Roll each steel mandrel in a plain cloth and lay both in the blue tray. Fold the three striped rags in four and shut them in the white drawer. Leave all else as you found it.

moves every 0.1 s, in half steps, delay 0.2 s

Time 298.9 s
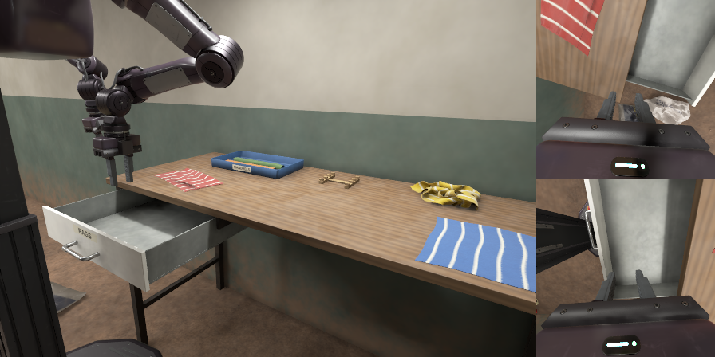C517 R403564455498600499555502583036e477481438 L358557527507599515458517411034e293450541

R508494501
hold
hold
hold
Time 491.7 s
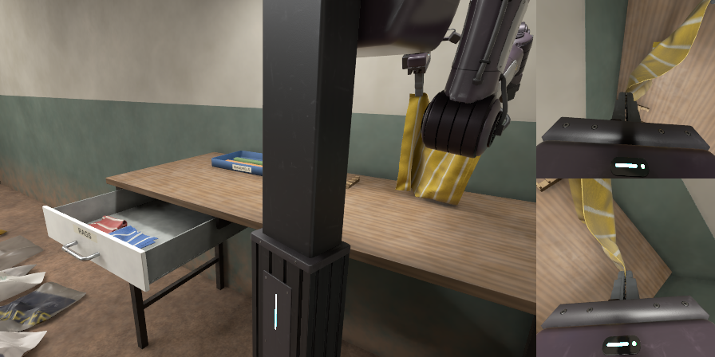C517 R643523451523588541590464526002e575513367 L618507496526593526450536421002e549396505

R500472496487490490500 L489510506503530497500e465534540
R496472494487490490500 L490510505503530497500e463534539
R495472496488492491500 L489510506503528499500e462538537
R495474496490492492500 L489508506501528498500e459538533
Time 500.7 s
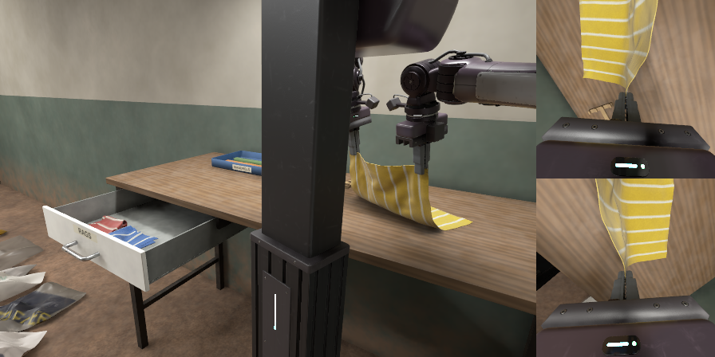C517 R594550425518598512588479543002e606502331 L569549478520598507412521458002e514450529

R528508507497502503500 L530508512499502504500
R528510507497502503500 L529508514500500506500
R529510507497502503500 L529510514500500506500
R531510510498500506500 L529510514498500506500
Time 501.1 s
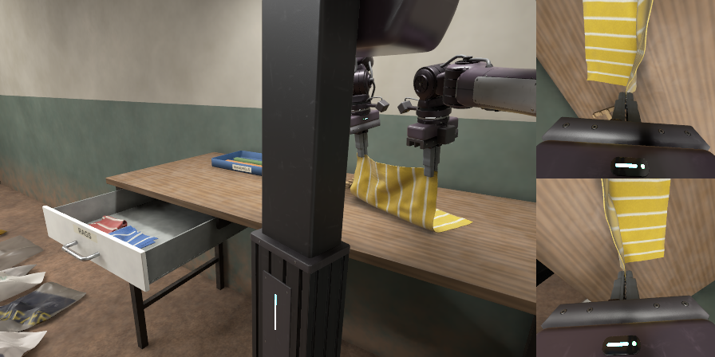C517 R600551427515598509589482542002e598503332 L575551481518598506411518458002e518450529

R528512511497500507500 L528510511497500507500
R525512512497500507500 L528512511497500507500
R527512513497500507500 L527512513497500507500e535498494
R529512514497500507500 L527512513495502507500
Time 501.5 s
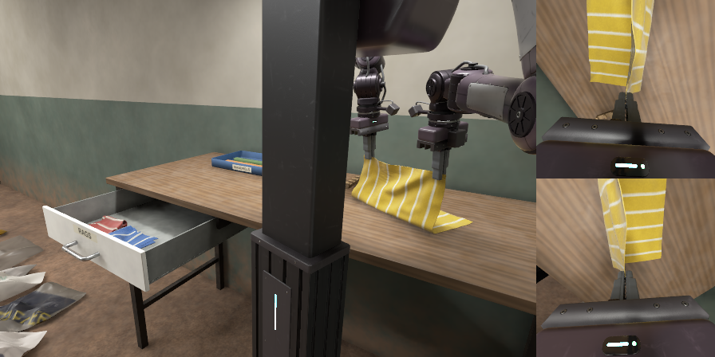C517 R607554430510599507590489542002e584508338 L582554485511599504410512458002e527451528

R529512514495500507500 L529510514497502507500
R528510511495500507500 L528510511497500507500
R528510511497500507500 L528512511497500507500
R525512512497500507500 L525514512497500507500
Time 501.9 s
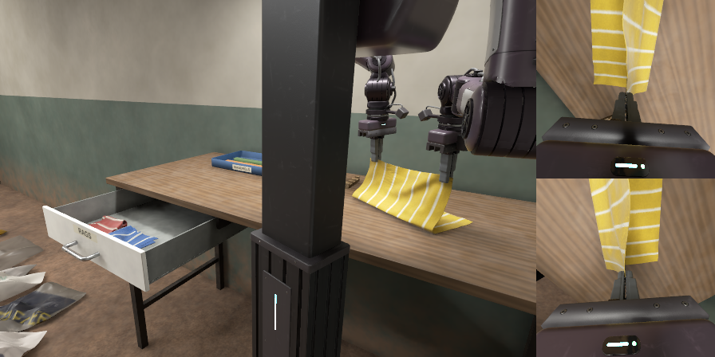C517 R614557433504600503591495542002e577511348 L589557488506600501409505458002e533451526

R523514511497500507500 L525514512497500507500
R524518510498500506500 L524516510497500507500
R522520509496500505500 L522518509497500507500
R520522508496500505500 L520522508497500507500
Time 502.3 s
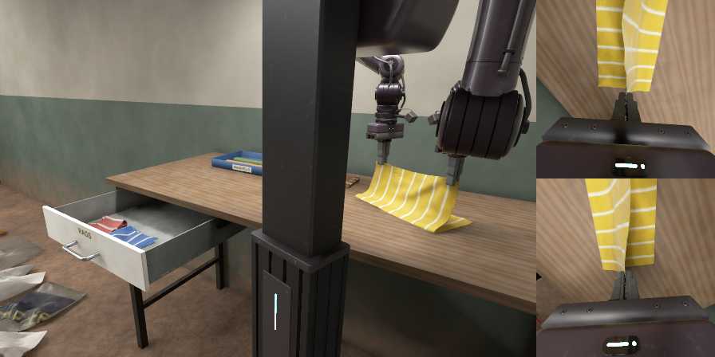C517 R620561436498600501591502542002e575512358 L595561491500600498409499458002e540453524

R520522508496500505500 L519522507500500506500
R520522508498500506500 L519522507500500506500
R519524507497500507500 L519522507498500506500
R519524507495500507500 L519522507498500506500
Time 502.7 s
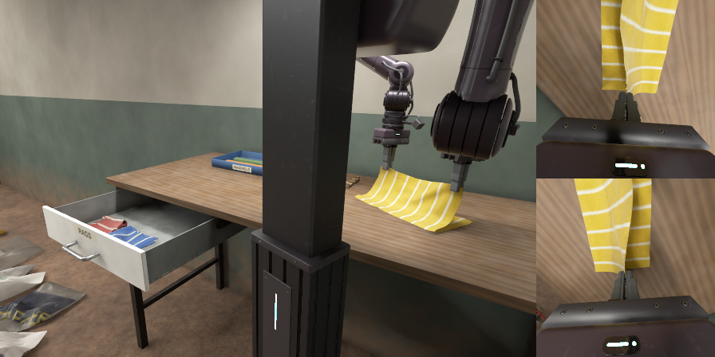C517 R624566438494600498590507542002e577513364 L599566493494600497409493458002e547456520

R520522508496500505500 L520522510500500506500
R519522507498500506500 L518522509500500506500
R515520506498500506500 L517520507498500506500
R513520505 L513520505499500504500
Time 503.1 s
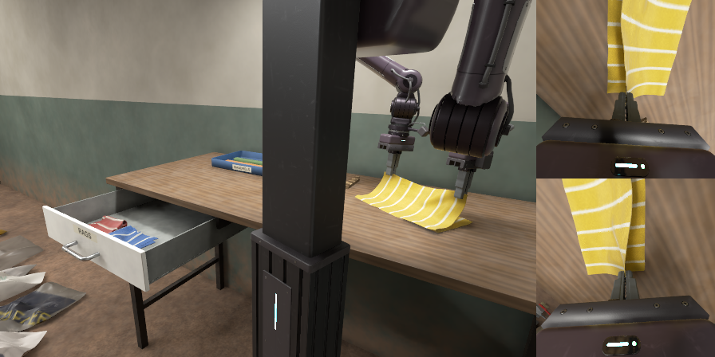C517 R629572440488599495590513542002e580514371 L604572495489599495410488458002e553460516

R509520504499500502500 L509518504499500504500
R508518501499500504500 L506518502
R506518502 L506518502499500502500
R506518502499502502500 L506518502499500502500
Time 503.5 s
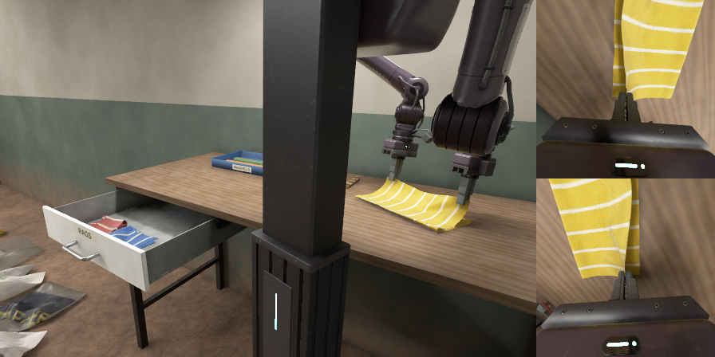C517 R631576441486599494589516542002e583514374 L606576497486599494410485459002e557463511

R504516501 L504514500499500502500
R502510501499500502500 L502510501499500502500
R503506499 L502506501
hold
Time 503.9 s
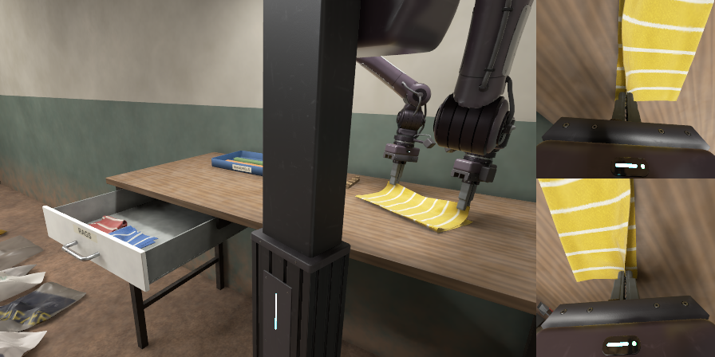C517 R633580442484599493589517541002e585514376 L608580497485599493410483459002e560465508

hold
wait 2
R498500499499500502500 L499500497499500502500
R500504500 L501504498
R504508501497500503500 L500508500500500504500
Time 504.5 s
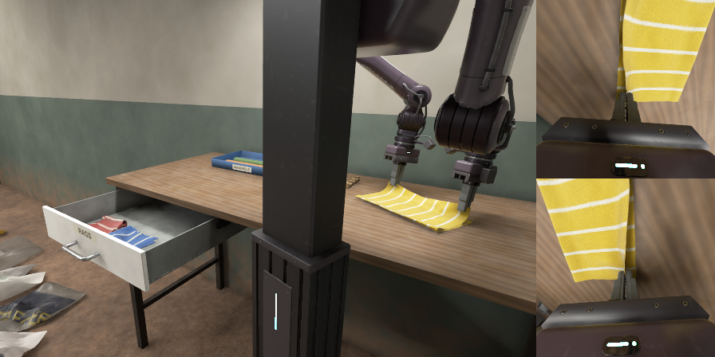C517 R633580442484598493589517542002e585514377 L608580498485599493411483459002e561466507

R504510501496500505510 L502510501500500506510
R506510502498500506505 L502512501497500507505
R504510501498500506508 L502510501498500506508
R502508501498500506500 L503506499499500504500
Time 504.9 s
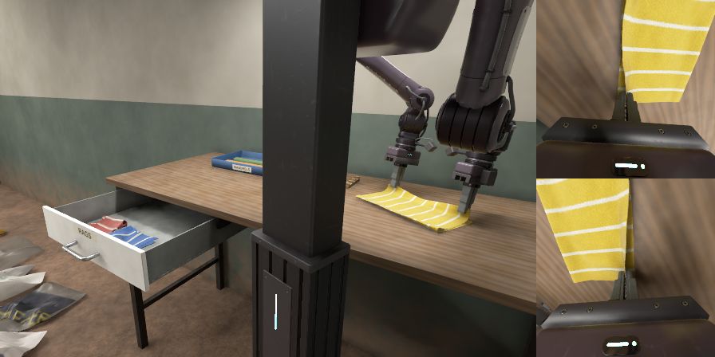C517 R634582443481598491589521541002e587514379 L609582498481598492411479459002e565468502

R503504499 L501504498499500504511
L500500500
R501500498500500500506 L498498499500500500503
R500498500501500498500 L498496499501500498500
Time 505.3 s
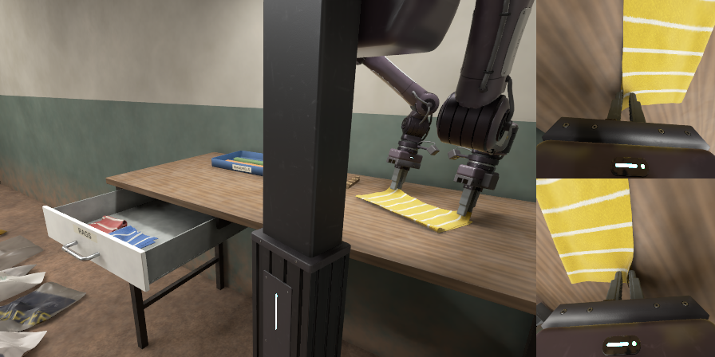C517 R635584443478597490588524541010e589513381 L610584498477597490412475459013e567470498

R502496501 L500496500501500496500
R504496501501500496500 L502496501501500496500
R504494501502500494500 L501494503501500496500
R504490501503500493500 L504490501502500494500
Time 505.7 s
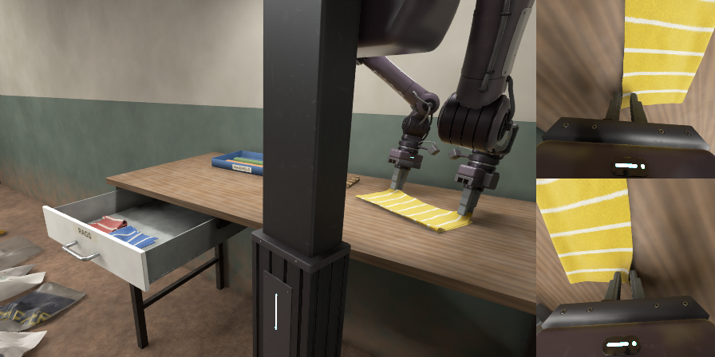C517 R635584443479597490588523541016e589513381 L610584498479597490412477459016e567470499

R506486502503500493500 L504484501506500491500
R506482502504500491500 L504480501506500490500
R506476502506500490500 L506476502504500489500
R506472502507500488500 L506472502505500487500e482474529
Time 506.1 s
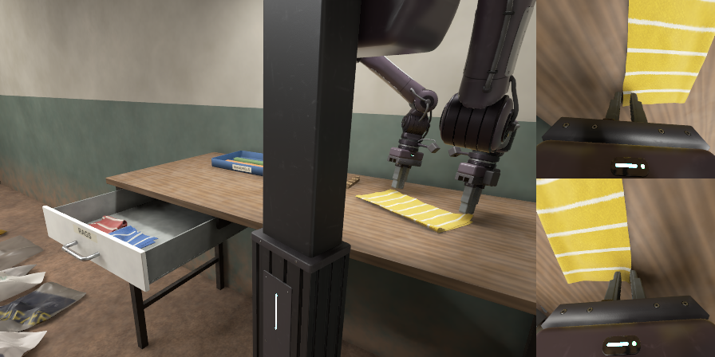C517 R637582444484598492589518541016e589514378 L611582499484598493411483459016e563467505

R504468501505500487500 L502468501505500487500
R498466499505500487500 L500464500505500487500
R498464499507500488500 L497464497505500487500
R496472499506500491500 L497472497504500491500
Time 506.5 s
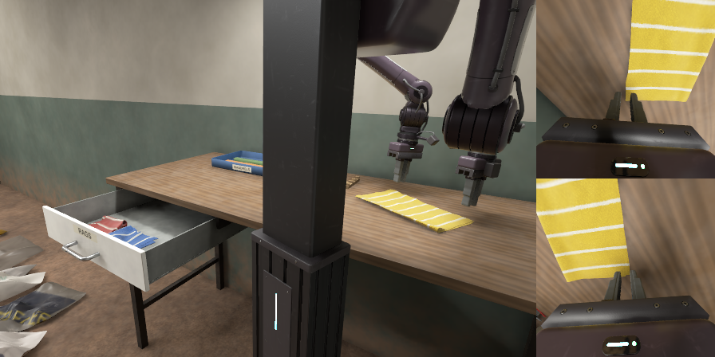C517 R638575445494600496591507542016e588514373 L613576500493600497409493458016e558461512

R497482497502500494500 L496482499502500494500
R499492497 L499490497
hold
hold
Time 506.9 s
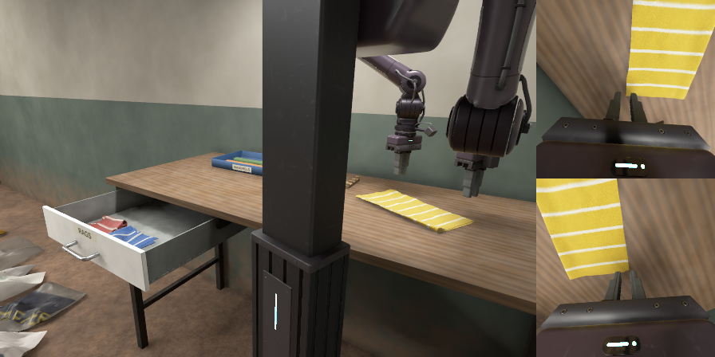C517 R638570445500600500591500542016e587514370 L612570500500600500409500458016e554458516

hold
R497498501500496500506 L491498494500496500506
R496496505500490500512 L487498489501490498511
R496496511502482501500 L479498481501482498500
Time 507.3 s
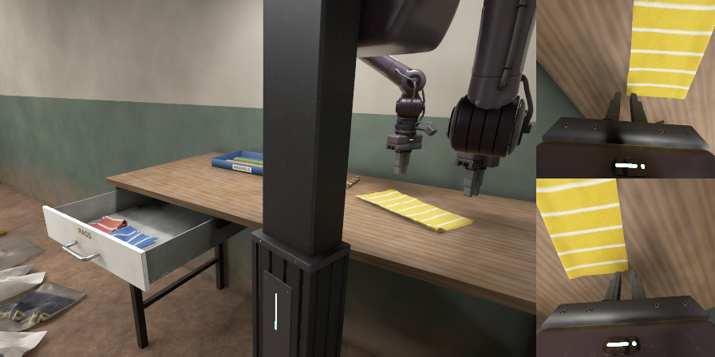C517 R638570445499600499591501542016e587514370 L613570499500600500409499458016e553458516

R496496516502476501517 L473496475498476499517
R495496519502472501500 L469496470498472499500
R496496520502470501508 L470496467499470497506
R496496520502468501500 L468496466499468497500
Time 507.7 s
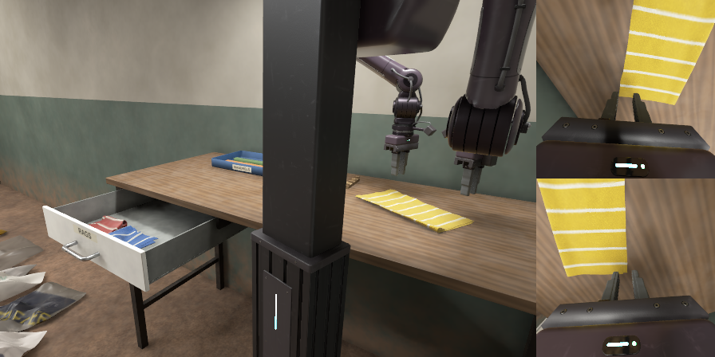C517 R637570447499600500585501553029e588514372 L609570496500600499415500447032e550459517

R495494519502468501506 L466496467498468499505
R495494519504470501500 L468496466498470499500e483506506
R495496519504470501505 L468496466498470499505
R495494519502468501500 L468496468499470497500
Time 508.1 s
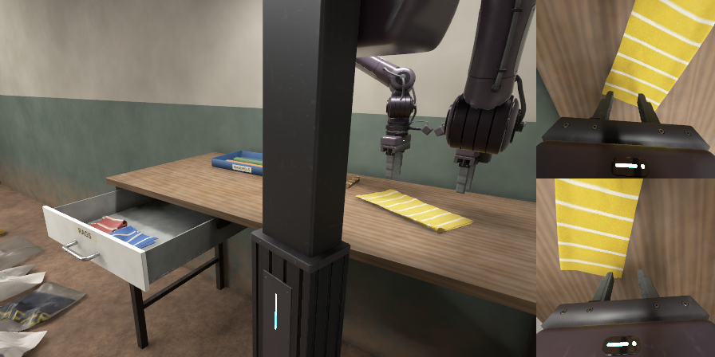C517 R636569453498600501567501574043e589514377 L601569488502600499433500426043e543462520

R495494519501468503500 L468496468499470497500
R494496521501470503500 L470496467498468499500
R492498520502470501500 L474498468500468500500
R487500516502470501500 L480500469500470500500
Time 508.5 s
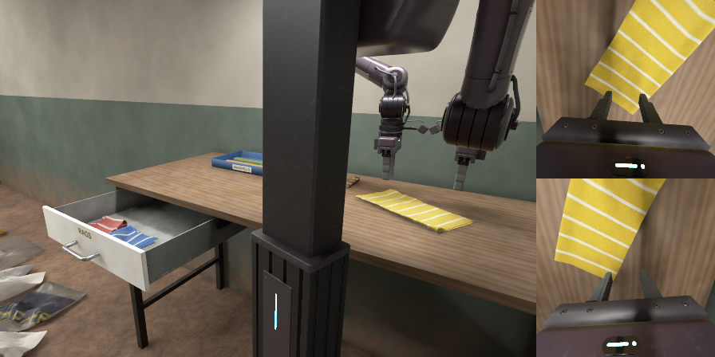C517 R635568457496600502548500588048e590513382 L594568481504600498452501412048e538465521

R483502515502470501500 L488502470501470498503
R482504514500468500500 L495504470500468500500
R478506513500468500500 L498506471500468500500e513514490
R477506515500470500500 L502508473500470500500
